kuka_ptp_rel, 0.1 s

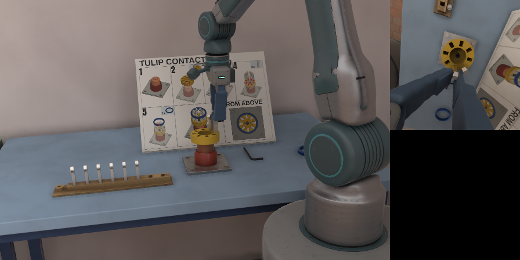R joints -22 9 116 1 54 114, 432 170 134, 0 1 -100, 100 -4 0, 7. Torso joints 69. Camera -712 408 491, 94 -14 -32, -16 -99 -4

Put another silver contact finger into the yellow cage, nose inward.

PTP_REL {A1 0.06, A2 0.26, A3 0.34, A4 0.01, A5 -0.59, A6 -0.07}
GRIP(0.0)
